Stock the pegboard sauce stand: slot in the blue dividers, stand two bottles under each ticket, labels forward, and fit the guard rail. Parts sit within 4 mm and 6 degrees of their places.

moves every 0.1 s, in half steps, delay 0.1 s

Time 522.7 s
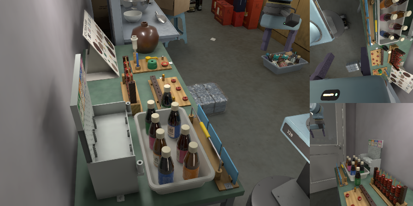C537 R578582418487597480404483478072e666523422

hold
B505500500
B518500500
B532500500
B540500499
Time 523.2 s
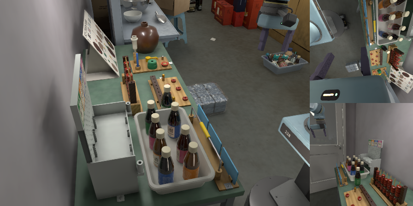C537 R573581417487597480404482478072e663523421

B537500499
hold
hold
hold
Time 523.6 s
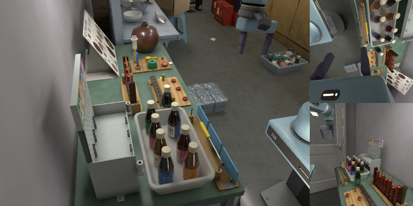C537 R561582415487597480404483478072e649523419

hold
hold
hold
hold
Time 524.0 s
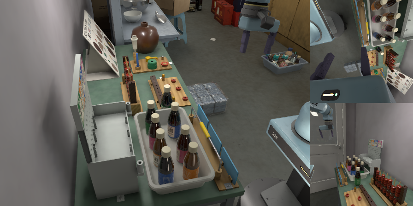C537 R562582415487597480404483478072e650523419

hold
R500494500e500494500
R500478500e500478500
R500462500e500464500
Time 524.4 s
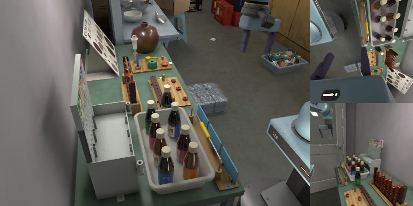C537 R562581415487597480404483478072e650523419

R500454500e500458500
R500452500e500458500
R500454500e500458500
R500468500e498460499
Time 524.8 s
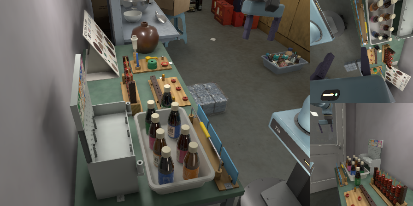C537 R562570415487597480404483478072e650514419

R500486500e497472501
hold
R500500500
hold
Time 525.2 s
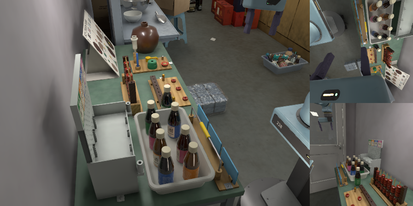C537 R562567415487597480404483478072e650508419

hold
R498508503497500501460
R495522509495500501460
R490542517492500502460
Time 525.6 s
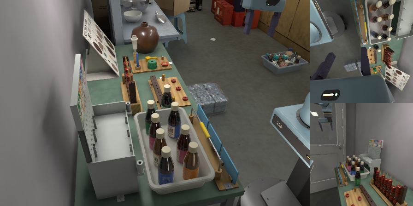C537 R561569416487597478404482479063e650509419

R486560524487500502463
R482576531482500503500
R477588535478500501500
R479594536478500498500
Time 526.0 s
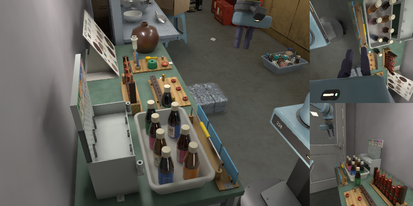C537 R558583421485593468404478480020e643509420

R479592536478500498500
R480590537478500498500
R479592539477498496500
R480592537478498494500
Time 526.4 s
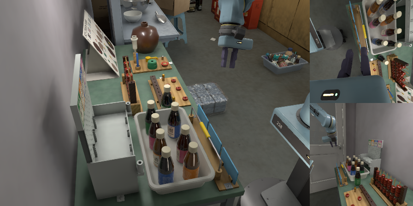C537 R554602429487588454404477484020e624512426

R480590537477498491500
R480590537478498490500
R480592537479496488500
R482592538480496486500e413578576
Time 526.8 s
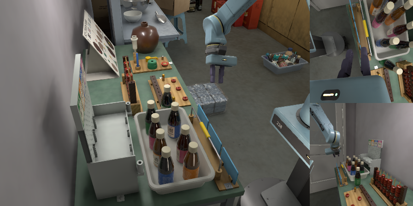C537 R549625438495578437403482485020e602522439

R482590538479496485500
R482590538480496483500
R483590536482494483500
R484582535484494484500
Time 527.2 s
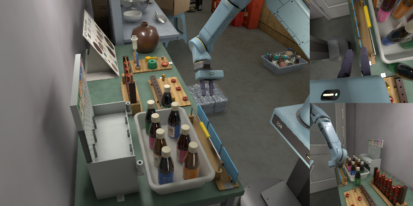C537 R545645446506567426402491484020e583541455

R487568530488496486500
R491546520492496490500
R496528511494498494500
R499512506
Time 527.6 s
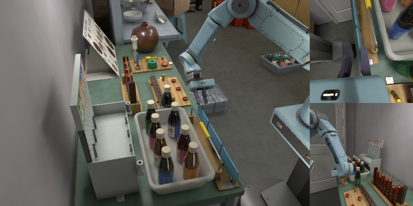C537 R543658452515559421402499481020e574559465

hold
hold
R501506494
R504514489
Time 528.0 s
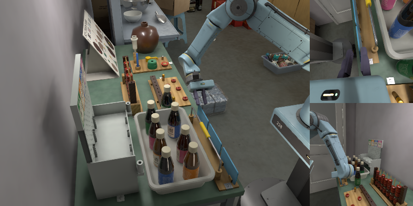C537 R543660452515559420402499481020e573562466

R507524481501498498500
R511530474
R512530472
R509524473498500499500
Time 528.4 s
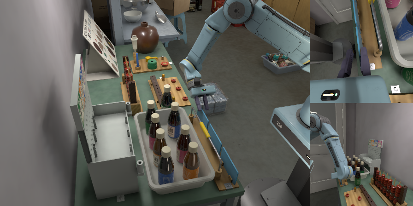C537 R544664448516559421402500480020e571564465

R507516481
R503510490
R502504497
hold
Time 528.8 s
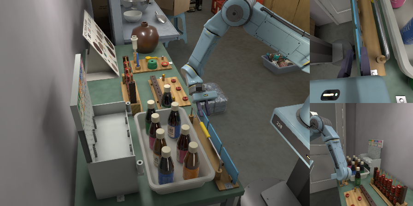C537 R546668444517558420402500480020e569565464

hold
R500500500500500500480
hold
hold
hold
